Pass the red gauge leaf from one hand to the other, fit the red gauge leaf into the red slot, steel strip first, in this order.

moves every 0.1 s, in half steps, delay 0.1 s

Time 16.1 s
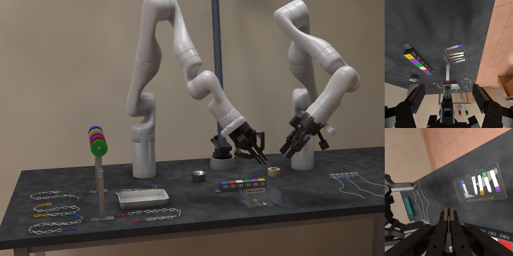C511 R556604656561579496421561508002e472478688 L575599654438578501497499400085e586486700

R484502520509526513500e537480564 L580472498
R485500519509526513500e538482566 L566478496
R483500518508526511500e537486564 L554484498
R484502520508524511500e534490563 L542488498
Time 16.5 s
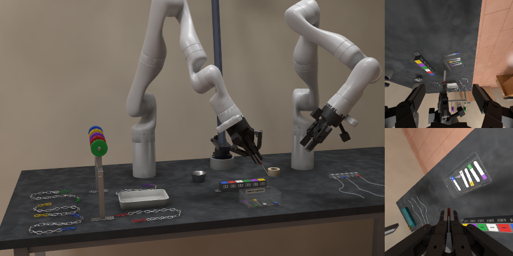C511 R553605660553585491420553528002e479474700 L591593654438578502497499400085e595485698

R485500519508524511500e535494561 L529492498
R484500517508524511500e535496561 L518496499
R484502517507524512500e536500558 L510498501
R485502519509522513500e535502556
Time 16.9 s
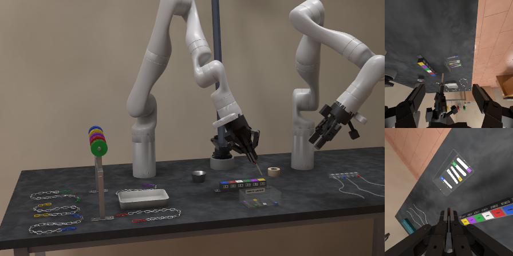C511 R549605664544589488423544546002e486472714 L598591654438578502497500400085e599485697

R485502519509524513500e537506557
R484504520509526513500e541510560
R483504523509526513500e545514562
R481502524510528515500e551520566
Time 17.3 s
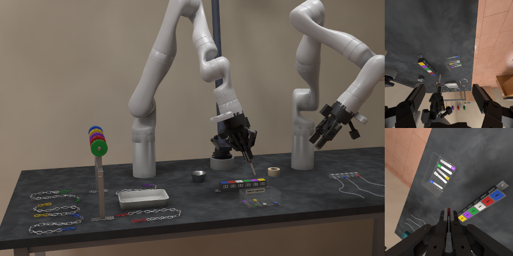C511 R545605670532594487431532565002e495473730 L598591654438578502496500400085e599485697

R481502524513530516500e553526565
R481504524513530516500e547526554
R481504524513530516500
R480502527513530516500
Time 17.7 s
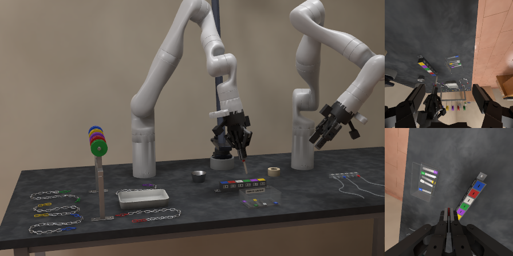C511 R541605674520597489444521580002e503477740 L598591654438578502496500400085e599485697

R480502527513530516500
R479506525512530514500
R481508524512528514500
R483518523509524513500
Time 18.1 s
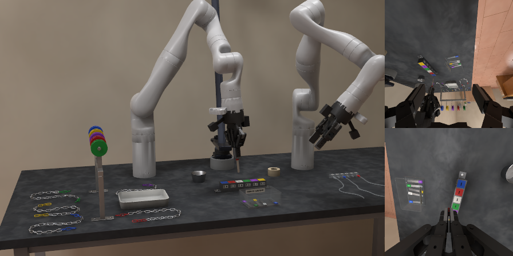C511 R536605680508600495463508593002e508481746 L598591654438578502496500400085e599485697

R485530519507520510500
R489534513506514508500
R491528509505510504500
R496516505
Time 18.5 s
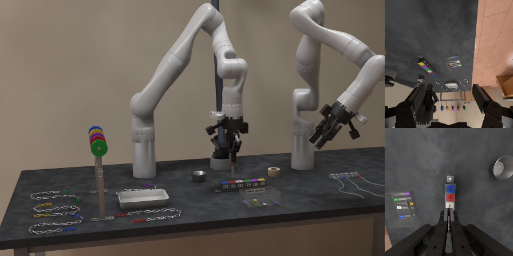C511 R533612684500600500477500597002e516487747 L598591654438578502496500400085e599485697

hold
R500500500
hold
hold
R501504502
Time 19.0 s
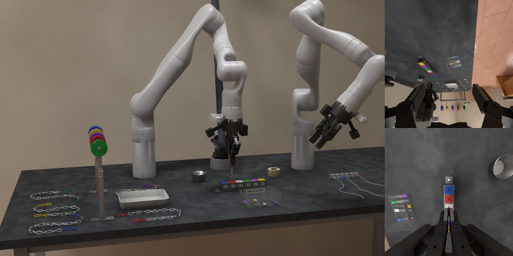C511 R533612684500600500477500597002e517487747 L598591654438578502496500400085e599485697

R499508503
R498510501
R500510500
R500510500
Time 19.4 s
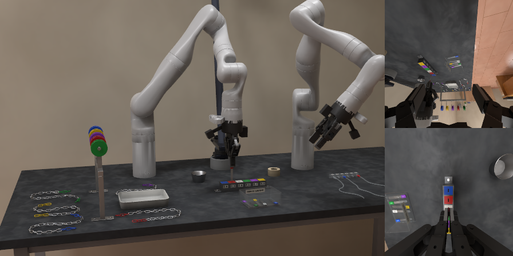C511 R533614684500600500477500597002e517488746 L598591654438578502496500400085e599485697

R500510500
R500508500
hold
hold
